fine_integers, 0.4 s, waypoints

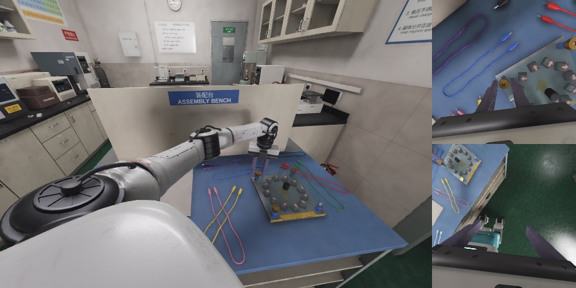R 335 -164 525, 0 0 -100, 0 -100 0, 128. L 614 382 64, 0 1 -100, 61 -79 -1, 37. Base. Head 54 32. Camera 123 72 575, 50 68 -53, 81 -59 0
33512,-16377,52498,-31414,0,-1,12800,61406,38228,6446,-29672,-10123,11,3686,0,0,0,9379,5580

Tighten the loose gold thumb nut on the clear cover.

33513,-16370,52497,-31415,-1,-1,12800,61406,38292,6441,-22394,-21966,-24,3686,-2,0,2,9372,5581
